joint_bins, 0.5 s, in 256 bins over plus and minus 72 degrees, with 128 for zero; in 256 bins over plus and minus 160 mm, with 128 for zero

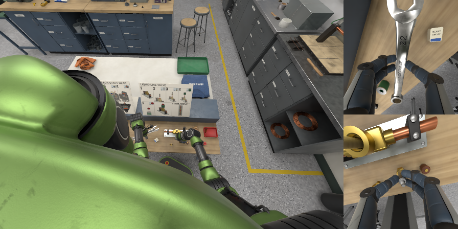R joints -40 2 70 42 -62 95, 340 79 835, 0 0 -100, 29 -96 0, 6, tips 0 -12 144, 12 10 145, -12 12 146. L joints 44 -18 97 5 -110 10, 240 371 874, 8 14 -99, -58 -80 -16, 17, tips 0 17 145, 12 -17 146, -12 -16 146. Torso joints 832. Base. Head 29 63. Camera 88 32 1818, 40 22 -89, 48 -88 0

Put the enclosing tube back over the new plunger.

129 129 143 126 96 115 0 128 130 127 128 126 127 128 126 128 128 128 128 128 128 128 4 128 128 128 128 128 128 128 128 128 128 128 128 128 128 128
